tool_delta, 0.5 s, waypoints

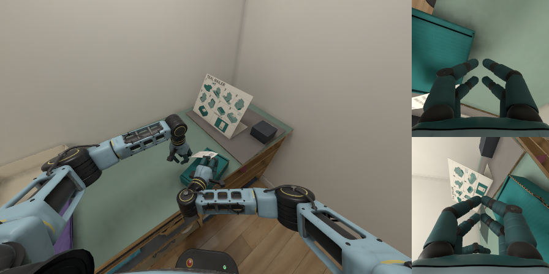R 30 522 345, 39 25 89, 7 95 -30, 0, tips 19 -5 130, 19 8 130, -19 7 131, -19 -7 131. L -119 563 383, -3 100 2, -95 -4 32, 6, tips 19 11 131, 19 -11 131, -19 -11 131, -19 11 131. Base. Camera 694, 0 73 68, 100 0 0

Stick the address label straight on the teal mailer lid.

R500500500t500502499i500497498m500496498r500504498 L500500500500500500501t500500500i500500500m500500500r500500500 B494519471
